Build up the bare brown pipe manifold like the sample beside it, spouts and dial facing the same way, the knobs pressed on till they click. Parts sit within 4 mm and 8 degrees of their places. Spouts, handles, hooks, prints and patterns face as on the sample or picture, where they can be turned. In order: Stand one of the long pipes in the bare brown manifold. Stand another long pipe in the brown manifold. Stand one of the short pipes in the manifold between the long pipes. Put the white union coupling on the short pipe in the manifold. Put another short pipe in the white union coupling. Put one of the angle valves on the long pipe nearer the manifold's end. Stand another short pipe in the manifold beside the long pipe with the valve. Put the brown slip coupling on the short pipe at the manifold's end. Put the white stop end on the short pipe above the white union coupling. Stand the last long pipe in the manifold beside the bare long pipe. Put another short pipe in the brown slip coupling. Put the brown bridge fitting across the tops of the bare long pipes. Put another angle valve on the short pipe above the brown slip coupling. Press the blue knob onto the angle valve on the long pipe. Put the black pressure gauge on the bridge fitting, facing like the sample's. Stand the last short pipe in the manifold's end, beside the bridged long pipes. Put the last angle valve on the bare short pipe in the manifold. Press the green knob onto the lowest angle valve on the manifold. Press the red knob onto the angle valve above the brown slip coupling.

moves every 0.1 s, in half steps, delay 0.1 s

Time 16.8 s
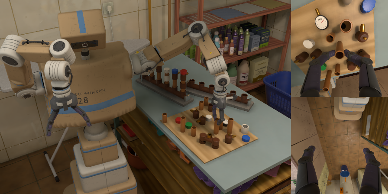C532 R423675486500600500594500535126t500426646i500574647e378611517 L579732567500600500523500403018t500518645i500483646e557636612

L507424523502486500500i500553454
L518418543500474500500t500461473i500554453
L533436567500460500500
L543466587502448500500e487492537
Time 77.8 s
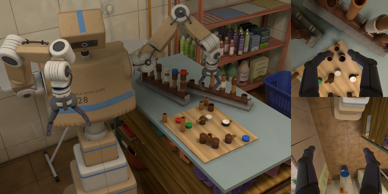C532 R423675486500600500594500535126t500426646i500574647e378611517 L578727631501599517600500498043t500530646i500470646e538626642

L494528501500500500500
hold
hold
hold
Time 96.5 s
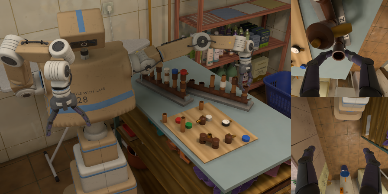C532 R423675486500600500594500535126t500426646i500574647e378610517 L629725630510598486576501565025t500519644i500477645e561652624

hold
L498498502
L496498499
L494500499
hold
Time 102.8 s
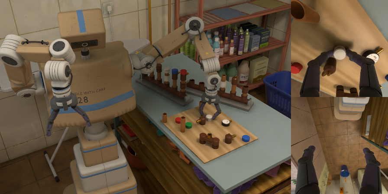C532 R423675486500600500594500535126t500426646i500574647e377611517 L575747596500600500596500472027t500523646i500479646e553636628

Lt500478491
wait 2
L498474502t500467483i500546471
L499448506500498500500t500459474i500555456
L507428521500492500500t500458473i500556455
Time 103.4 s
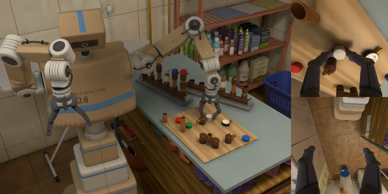C532 R424675486500600500594500535126t500426646i500574647e377611517 L575745596500600500596500471026t500522645i500479646e552634628

L519418541500484500500i500556454
L528424558500476500500
L537434572500470502500
L541442580500468502500
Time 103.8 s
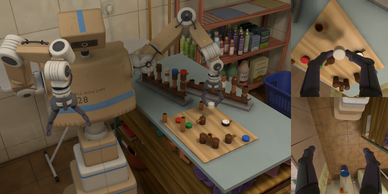C532 R423675486500600500594500535126t500426646i500574647e377611517 L579730604500600500598500483025t500521644i500479646e543625633

L541448582500468500500
L541446582500466500500
L541446582502466500500
L541446580502466500500
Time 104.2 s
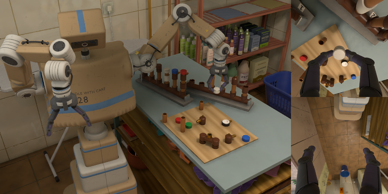C532 R423675486500600500594500535126t500426646i500574647e378611517 L588718622499600499600501508025t500521644i500479646e538621636

L541448580502468500500
L539454580500468500500
L536464576500468500500
L525490554502478500500
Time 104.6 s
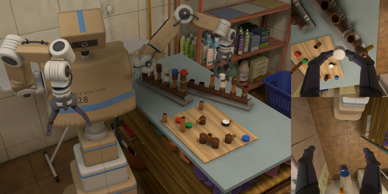C532 R423675486500600500594500535126t500426646i500574647e378611517 L597708638499600499596502530025t500521644i500479646e541622634

L514514530502488500500
L504514513
hold
L498498502502500498500
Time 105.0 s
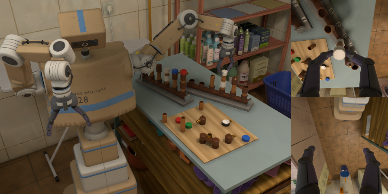C532 R424675486500600500594500535126t500426646i500574647e377611517 L602708648498600499590502543025t500521644i500479646e545627634

hold
hold
hold
L496496501
L496498501
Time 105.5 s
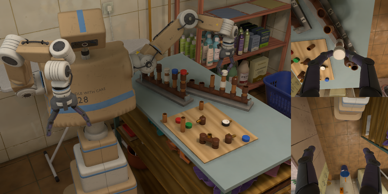C532 R423675486500600500594500535126t500426646i500574647e377611517 L602708648498600500590501543025t500521644i500479646e545627634

L495502503
L495506505500500502500
L495508503
L498510502
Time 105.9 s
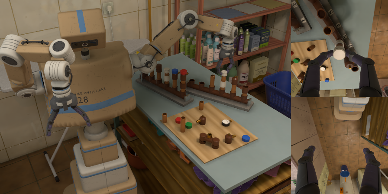C532 R423675486500600500594500535126t500426646i500574647e377611517 L602710648498600500590502543025t500521644i500479646e545627634

L498510502
L498514502
L498518500
L498518500
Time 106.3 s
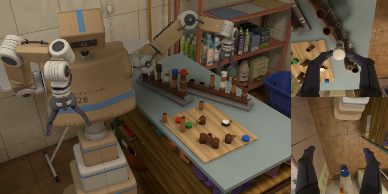C532 R423675486500600500594500535126t500426646i500574647e378611517 L602711648498600500590502543025t500520644i500479646e546628634

hold
hold
L496510501
L498516502
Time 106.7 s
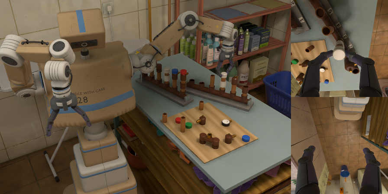C532 R423675486500600500594500535126t500426646i500574647e378611517 L602712648498600500590502543025t500520644i500479646e546629635

L498520502
L498520502
L496518501
hold
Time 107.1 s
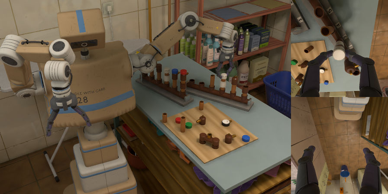C532 R423675486500600500594500535126t500426646i500574647e378611517 L602714648498600500590502543025t500520644i500478646e547630635

hold
hold
L498496502
L498494500
hold
